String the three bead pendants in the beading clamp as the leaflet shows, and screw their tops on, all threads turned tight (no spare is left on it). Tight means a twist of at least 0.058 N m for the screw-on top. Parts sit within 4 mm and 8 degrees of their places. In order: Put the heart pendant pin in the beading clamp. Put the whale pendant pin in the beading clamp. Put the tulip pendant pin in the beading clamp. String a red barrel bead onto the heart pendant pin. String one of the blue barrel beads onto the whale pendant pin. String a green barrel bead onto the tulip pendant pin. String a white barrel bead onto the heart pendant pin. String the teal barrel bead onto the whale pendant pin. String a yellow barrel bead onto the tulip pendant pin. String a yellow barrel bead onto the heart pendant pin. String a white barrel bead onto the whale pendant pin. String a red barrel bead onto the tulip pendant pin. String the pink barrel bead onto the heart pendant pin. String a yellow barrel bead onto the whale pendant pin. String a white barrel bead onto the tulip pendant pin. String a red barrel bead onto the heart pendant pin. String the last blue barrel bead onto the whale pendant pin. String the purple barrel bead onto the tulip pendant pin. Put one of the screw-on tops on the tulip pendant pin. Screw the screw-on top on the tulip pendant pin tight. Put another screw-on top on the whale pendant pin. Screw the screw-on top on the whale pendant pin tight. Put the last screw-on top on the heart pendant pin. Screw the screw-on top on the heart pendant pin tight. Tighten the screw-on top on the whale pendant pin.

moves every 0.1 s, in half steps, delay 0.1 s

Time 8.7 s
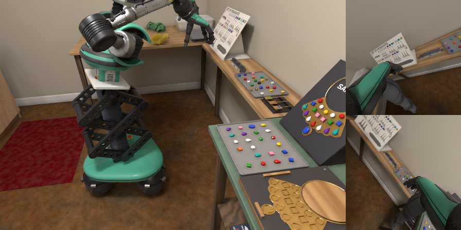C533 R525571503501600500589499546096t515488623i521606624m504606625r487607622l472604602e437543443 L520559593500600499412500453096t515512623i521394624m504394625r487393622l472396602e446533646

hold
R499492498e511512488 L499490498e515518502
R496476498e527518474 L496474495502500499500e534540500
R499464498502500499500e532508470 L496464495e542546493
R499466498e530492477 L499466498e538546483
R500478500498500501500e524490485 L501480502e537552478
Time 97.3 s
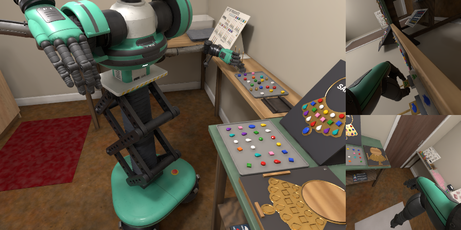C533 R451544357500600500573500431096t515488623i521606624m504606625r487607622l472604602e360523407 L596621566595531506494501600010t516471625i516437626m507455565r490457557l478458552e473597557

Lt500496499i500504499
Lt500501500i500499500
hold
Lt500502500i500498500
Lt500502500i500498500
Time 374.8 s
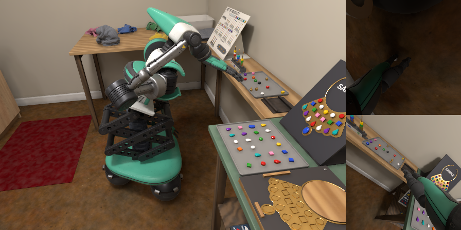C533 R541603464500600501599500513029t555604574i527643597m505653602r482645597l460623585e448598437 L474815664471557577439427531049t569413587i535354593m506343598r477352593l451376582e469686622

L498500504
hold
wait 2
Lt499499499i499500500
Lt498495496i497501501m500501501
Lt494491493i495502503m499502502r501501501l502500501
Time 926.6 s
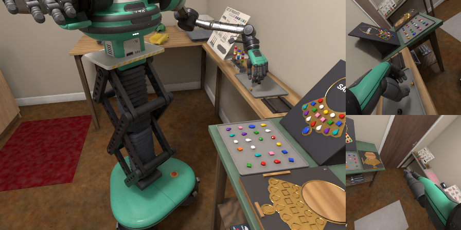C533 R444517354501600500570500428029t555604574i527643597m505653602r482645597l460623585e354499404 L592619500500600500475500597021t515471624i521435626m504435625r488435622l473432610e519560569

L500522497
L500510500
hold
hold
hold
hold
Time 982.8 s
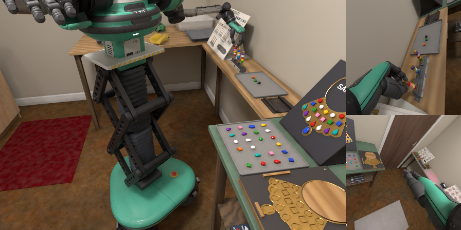C533 R444517354501600500570499428029t555604574i527643597m505653602r482645597l460623585e354500404 L594603596501600498432502573004t514463624i522440625m504448624r487449622l472447609e508549580

L502498499500554500500
L502498499500538500500t502493498i499506498
L500500500502520499500t500498499i500502499
L500500500503508500500t499501500i500500499m500499500r500499500l500499500
L498500501501500502500t499502500i500499500m500498500r500498500l500498500
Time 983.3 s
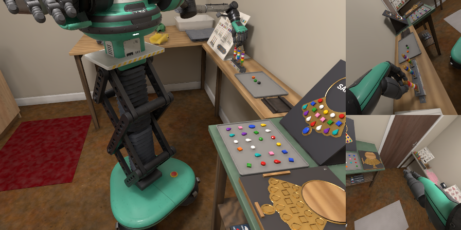C533 R444517354501600500570500428029t555604574i527643597m505653602r482645597l460623585e354500403 L594603596501600498464502593005t515464624i522439625m504448624r487449622l472447609e518545579

L500498500500496500500t500502500i500499500m500497500r500497500l500497500
L500498500500486500500t500502500i500498500m500497500r500497500l500497500
L498500501500472500500t500505500i500495500m500492501r500493500l500493500
L497500503500452500500t500507500i500494500m500489501r500489500l500487500
L496500501500436500500i499497500m500490501r501491499l500489500
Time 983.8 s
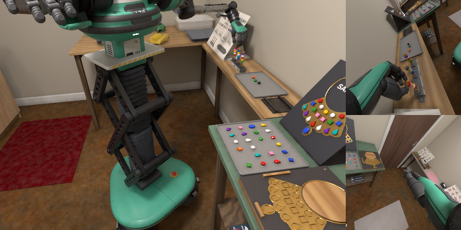C533 R444517354501600500570500428029t555604574i527643597m505653602r482645597l460623585e354500403 L594603596501600499450501587015t514468624i522435625m504442624r487443622l472441609e511548580

L496500501500430500500t501504501m500494501r500492500l500493500
L497498500500430500500
L497498500500430500500e435512495
L497500500500430500500t500495500i500502500m500502500r500503500l501503500e443516489
L499500498500430500500t500493500i500504500m500505500r500505500l501505500
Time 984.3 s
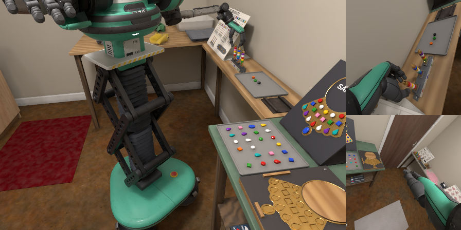C533 R444517354501600500570500428029t555604574i527643597m505653602r482645597l460623585e354499404 L593603597500600499408500538025t515473625i521434625m504434625r487433622l472431609e493554578

L500500497500432500500i500504500r500505500
L499498498500446500500t500495500i500504500m500505500r500505500l500504500
L499500498500464500500t500495500i500504500m500505500r500505500l500504500
L502500499500480500500t500495500i500504500m500505500r500505500l500504500
Lt500497500m500505500r500505500l500504500
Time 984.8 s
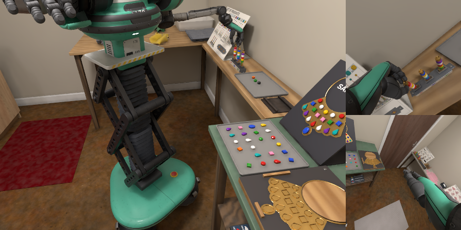C533 R444517354501600500570500428029t555604574i527643597m505653602r482645597l460623585e354499404 L593603597500600500400500490010t515465625i521439625m504441625r487441622l473438609e487557576

L500502500t500500499i500499500m500505500r500505500l500504500
Lm500505500r500505500l500504500
Lt501496499i500502500m500500499l500505500
Lt501492498i500506499m500500499
Lt501487497i500508498m500500499
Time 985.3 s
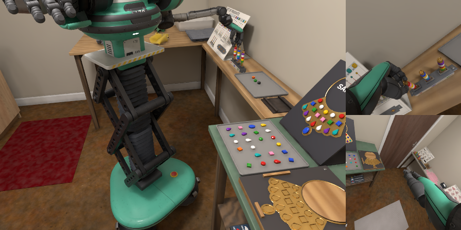C533 R444517354501600500570499428029t555604574i527643597m505653602r482645597l460623585e354499404 L593603597500600500401500489007t515464624i521438626m504447625r487448622l472445609e487557576

L500498500500512500500t501487496i500508497
L501500502500528500500i499509497
L500500503500548500500t502490497
L501500502500562500500i499510497
L501500502499568498500t503490497m500501500
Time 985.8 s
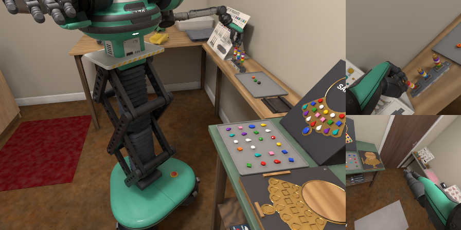C533 R444517354501600500570499428029t555604574i527643597m505653602r482645597l460623585e354499404 L593603597500600500401500515003t514461624i521438626m504447624r487448622l472446609e491554578

L501498502499570498500
L503500500500572500500
L503500500500572500500
L503500500500572500500
L502500499500568500500
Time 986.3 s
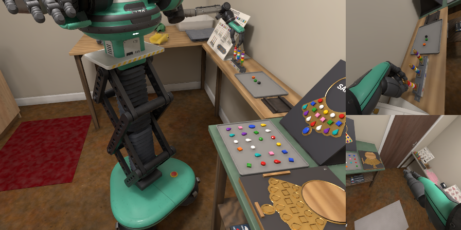C533 R444517354501600500570499428029t555604574i527643597m505653602r482645597l460623585e354499404 L594603597501600499432501573003t515461624i521438626m504448624r487448622l472446609e508549580

L502498499500554500500
L500498500500538500500t502493498i499508498
L500498500500520500500t501498499i500503499
L500500500501508502500t500501500i500499500m500499500r500499500l500499500
Lt500501500i500499500m500498500r500498500l500498500
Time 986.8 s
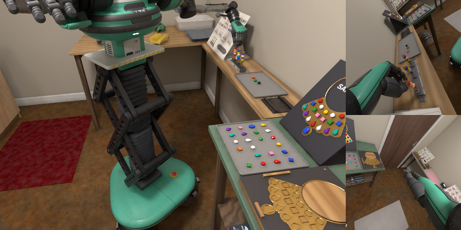C533 R444517354501600500570499428029t555604574i527643597m505653602r482645597l460623585e354499404 L594603596501600498463502593004t515462624i521438626m504448624r487448622l472446609e518545579

L500500500500496500500t500501500i500498500m500497500r500497500l500497500
L500500500500484500500t500502500i500498500m500497500r500497500l500497500
L500500500500470500500t500507500i500495500m500492501r500493500l500493500
L498500501500452500500t500510500i500494499m500489501r500490500l500491500
L497498500500438500500i500497499m500490501l500492500
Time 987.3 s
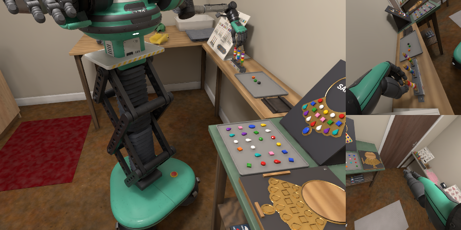C533 R444517354501600500570500428029t555604574i527643597m505653602r482645597l460623585e354499404 L594603596500600499449501586014t515467624i521433626m504442625r487442622l472440609e511548580

L496498501500432500500i500501499r500492500l500492500
L497500500500430500500
L499500498500428500500e431514497
L499500498500428500500t500496500i500502500m500503500r500504500l500503500e442516492
L499500498500430500500t500494500i500504500m500505500r500505500l500505500
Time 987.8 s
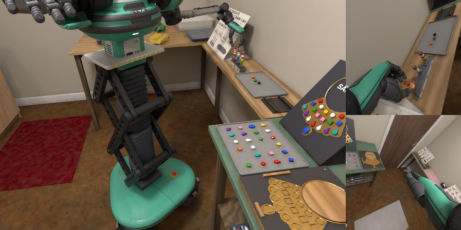C533 R444517354501600500570500428029t555604574i527643597m505653602r482645597l460623585e354499404 L593603597500600499407500537025t515473624i521433625m504434625r487433622l472431609e493554578

L499500498500432500500m500505500r500505500
L499500498500446500500t500496500i500504500m500505500r500505500l500505500
L499500498500464500500t500496500i500504500m500505500r500505500l500505500
L502500499500482500500t500496500i500504500m500505500r500505500
L500500500500492500500t500496500i500504500m500506500r500505500l500505500
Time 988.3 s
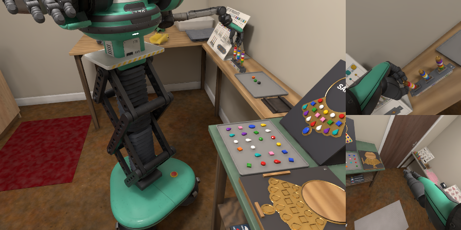C533 R444517354501600500570499428029t555604574i527643597m505653602r482645597l460623585e354499404 L593603597500600499401500490011t515466624i521439625m504442626r487441622l472439609e487557576

L500500500t500501500i499500500m500506500r500505500l500504500
Lt500501500m500506500r500506500l500505500
Lt501495498i500503499m500500499r500503500
Lt501490497i500506498m500499498
L500500500500504500500m500499499r500501500l500501500
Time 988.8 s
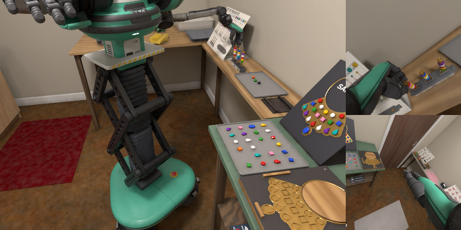C533 R444517354501600500570499428029t555604574i527643597m505653602r482645597l460623585e354499404 L593603597500600499401500488006t515465624i521439625m504448625r487448622l472445609e487557576

L500500500500514500500t501494499
L501498502500528500500
L501500502500548500500
L501500502500564500500t501493498
L501500502500570500500t501492498i500507499
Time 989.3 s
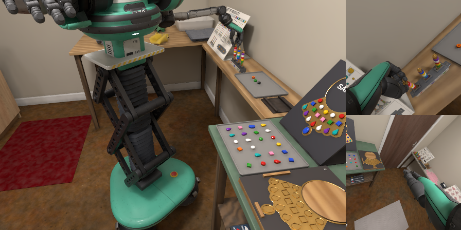C533 R444517354501600500570499428029t555604574i527643597m505653602r482645597l460623585e354499404 L593603597500600499401500516005t515463624i521439625m504447625r487449622l472446609e491554578

L503500500500570500500t501491497i500507498
L503500500500570500500t501490497i499508498m500501500
L503500500500572500500
L503500500500572500500t502490497i499509497m501502499l501501500
L502500499500568500500
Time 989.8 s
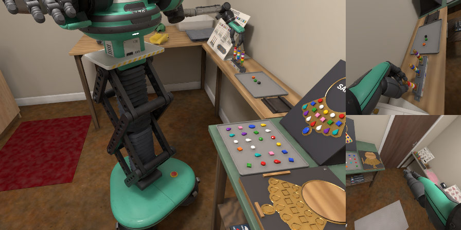C533 R444517354501600500570499428029t555604574i527643597m505653602r482645597l460623585e354499404 L594603597500600499432501574004t515462624i521439626m504448625r487449622l472446609e508549580

L502498499500554500500
L500498500500538500500t501492498i500507498
L500500500500520500500t500497499i500502499m499500500
L500500500t500501500i500499500m500499500r500499500l500499500
Lt500501500i499499500m500498500r500498500l500498500
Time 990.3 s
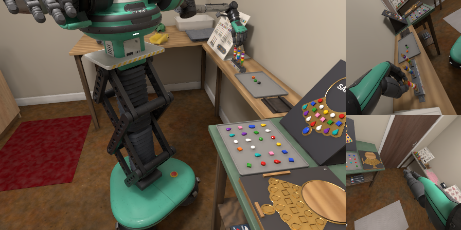C533 R444517354501600500570499428029t555604574i527643597m505653602r482645597l460623585e354499404 L594603596501600498464502593004t515463624i522438626m504449624r487449622l473447609e518545579

L500500500500498500500t500502500i500498500m500497500r500497500l500497500
L501500502500486500500t500502500i500498500m500496501r500497500l500496500
L500500500500470500500t500506500i500495500m500492501r500493500l500494500
L497500500501452502500t500508500i500494500m500488501r500486500l500488500
L497498500500438500500i500497500r500488500l499490500
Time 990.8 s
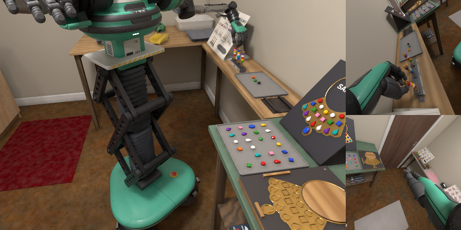C533 R444517354501600500570500428029t555604574i527643597m505653602r482645597l460623585e354499404 L594603596500600499450501586015t515468624i521434626m504442625r487443622l473441609e511548580

L496498501500430500500i500500499l500492500
L498500501502430499500
L499500498502430499500i500501500m500499500l500498500
L499500498500430500500t500496500i500502500m500503500r500503500l500503500e445528482
L499500498500430500500t500495500i500504500m500505500r500506500l500505500
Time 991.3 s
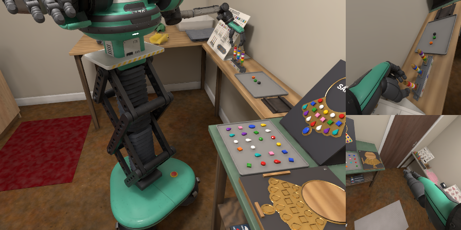C533 R444517354501600500570500428029t555604574i527643597m505653602r482645597l460623585e354499404 L593603597500600500408500538025t515473624i521433625m504434625r487433622l473431609e493555577

L499500498500432500500t500495500i500505500
L499500498500446500500t500496500i500504500m500505500r500506500l500505500
L500500500499464498500t500496500i500505500m500505500r500506500l500505500
L500500500500480500500t500496500i500505500m500505500r500506500
Lt500496500i500505500m500505500r500506500l500505500
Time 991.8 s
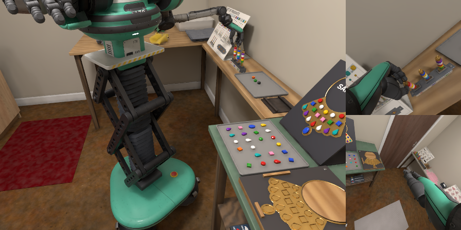C533 R444517354501600500570500428029t555604574i527643597m505653602r482645597l460623585e354499404 L593603597500600500400500490011t515466624i521439625m504442625r487442622l472439609e487558575

L500500500500498500500t500501500i500499500m500505500r500506500l500505500
Lm500505500l500505500
Lt500497499i500503499m500500499l500505500
Lt501491498i500507499m500500499l500503500
L502500499500502500500t501487497i499509498m500500499
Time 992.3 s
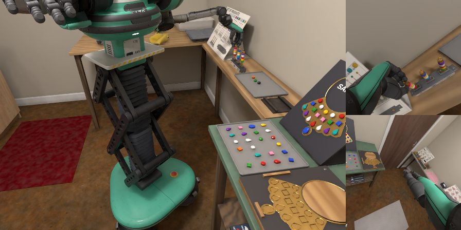C533 R444517354501600500570499428029t555604574i527643597m505653602r482645597l460623585e354499404 L593603597500600500401500488008t515466624i521440626m504447625r487449622l472446609e487559574

L502500499500514500500t501487496
L501500502500528500500i499510497m500502500r500501500
L501500502498546501500l500501500
L503500500498562501500t502490497
L503500500500570500500i499511496m500501499
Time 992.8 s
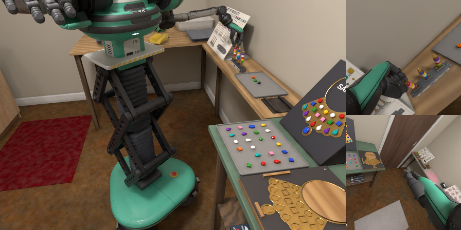C533 R444517354501600500570499428029t555604574i527643597m505653602r482645597l460623585e354499404 L593603597500600499401500515004t514463624i521440626m504448625r487450622l472448609e492555577

L503500500499572498500
L503500500499570498500
L503500500500570500500
L503500500500572500500t503489497m500499501
L502500499500568500500
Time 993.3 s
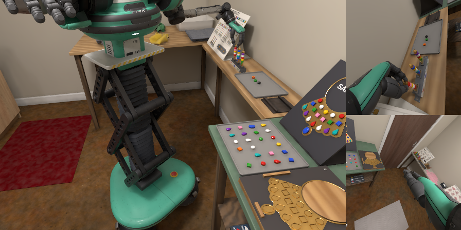C533 R444517354501600500570499428029t555604574i527643597m505653602r482645597l460623585e354499404 L594603596500600499432501573004t514463624i521440626m504449624r487450622l472448609e509550579

L502500499500554500500
L502498499500538500500t502492498i500508498m500500499
L500500500500520500500t500497499i500503499m500500499
L500500500502508499500t500501500i500499500r500499500l500499500
Lm500498501r500498500l500498500
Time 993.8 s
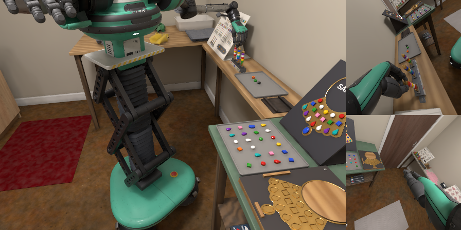C533 R444517354501600500570499428029t555604574i527643597m505653602r482645597l460623585e354499404 L594603596501600498463502593005t515464625i521440626m504448624r487450622l472448609e519546579

L500500500501496502500t500502500i500498500m500497501r500497500l500497500
L500500500501484502500t500502500i500498500m500497501r500497500l500497500
L498500501500470500500t500506499i500495499m500492500r500493500l500494500
L497500503500452500500t500508499i500493499m500489500r500487500l499489500
L497500503500438500500t500506500i500496500m500490501r501490499l500491500
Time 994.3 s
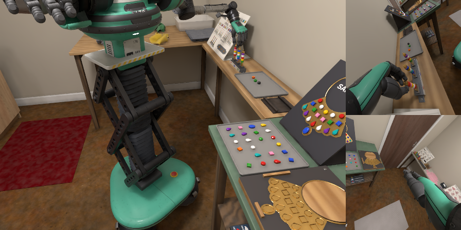C533 R444517354501600500570500428029t555604574i527643597m505653602r482645597l460623585e354499404 L594603596501600499449501586015t514469624i521436626m504442624r487444622l472443609e511549579

L496498501500432500500m500494501r500491500l500492500
L497498500500430500500i500501500l501494500
L497500500500428500500t501500500m500499500
L499500498500428500500t501495500i500505500m500503500r500503500l500504500
L499500498500430500500t501494500i500506500m500505500r500505500l500505500e449508494
